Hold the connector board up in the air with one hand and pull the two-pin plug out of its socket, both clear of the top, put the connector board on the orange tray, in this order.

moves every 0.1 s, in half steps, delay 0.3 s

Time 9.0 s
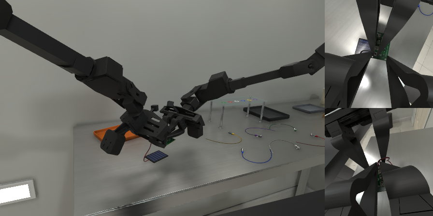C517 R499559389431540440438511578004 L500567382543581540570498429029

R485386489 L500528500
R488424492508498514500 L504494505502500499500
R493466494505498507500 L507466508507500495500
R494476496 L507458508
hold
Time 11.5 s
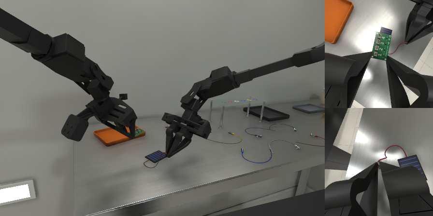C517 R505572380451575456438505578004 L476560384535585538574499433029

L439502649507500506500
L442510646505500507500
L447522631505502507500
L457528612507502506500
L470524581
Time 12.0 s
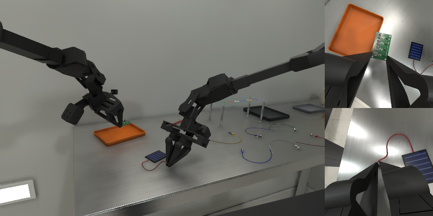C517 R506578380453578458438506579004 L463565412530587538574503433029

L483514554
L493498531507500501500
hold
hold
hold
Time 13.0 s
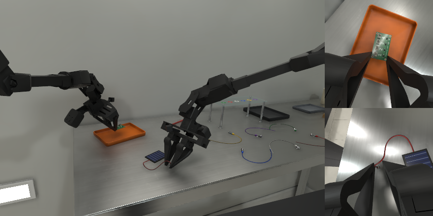C517 R506578380453578458438506579016 L457576426528588538574506433029

R549390569 L490504508
R551372568506500510500
R546376555506498510500 L495488509
R529400534
R513426516
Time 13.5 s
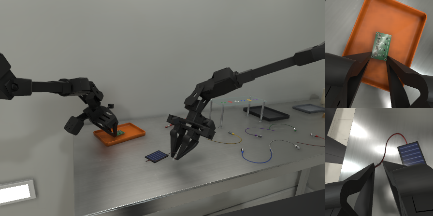C517 R513570387453577457438506578016 L456581425528588537574505433029

hold
hold
hold
L494486507504498499510
L495484509504498499508
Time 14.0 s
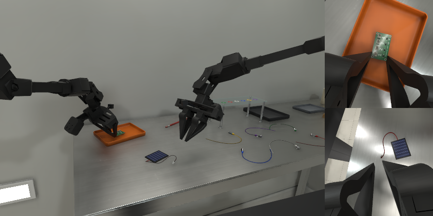C517 R517563391453577457437505578016 L456581425528588538574505433029

L494480507
L496474506506500500500
L498454505508500499500
L497426503512500497513
L494390496512500497500
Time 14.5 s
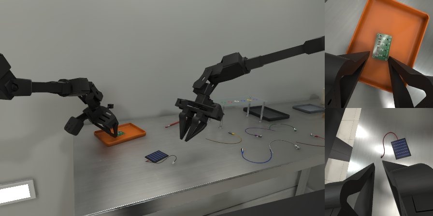C517 R517562391453577457437505578016 L456581426528588538574505433037

L492352486
L486330469
L479336448
L477366436
L477396438
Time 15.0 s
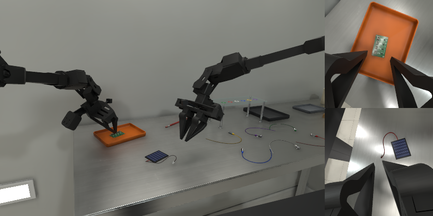C517 R517562391453577457437505578016 L456570422529587539574506433050

L483424457
L489442478
L493450494
hold
hold
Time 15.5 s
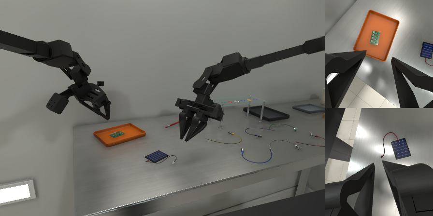C517 R517562391453577457437505578016 L453558411529587539574506433050

hold
hold
hold
hold
hold
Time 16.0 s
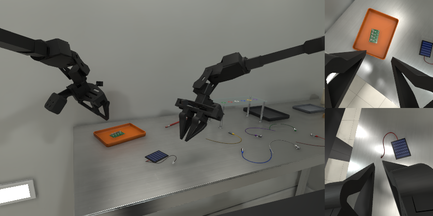C517 R517562391453577457437505578016 L453558410529587539574505433050

hold
hold
hold
hold
hold
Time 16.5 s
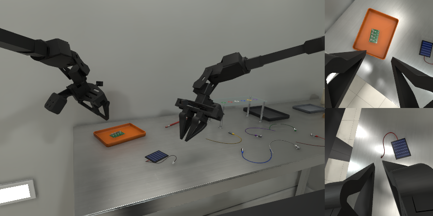C517 R517562391453577457437505578016 L453558410529587539574505433050

done
